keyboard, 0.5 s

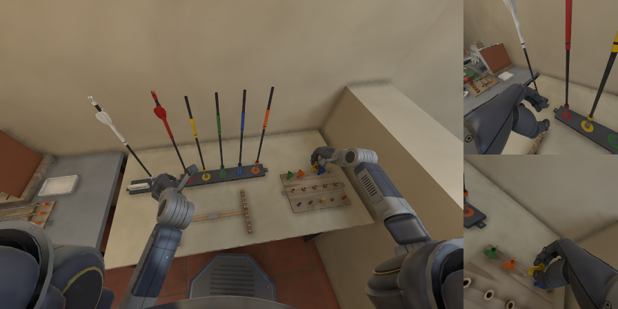R 388 674 436, 0 100 0, -15 0 99, 4, tips 15 36 125, 24 56 125, 6 53 125, -10 40 61, -21 40 55. L -201 573 288, 12 89 45, 88 12 -46, 22, tips 16 -28 125, 24 -66 125, 7 -65 126, -10 -40 66, -21 -39 60. Base. Camera 790, 0 81 59, 100 0 0

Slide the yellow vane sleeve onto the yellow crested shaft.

R> a53 r98 s16 x4 thumb 0 3 -1 index 0 -1 -1 middle 0 -1 0 ring 0 1 -2 little -1 1 -3
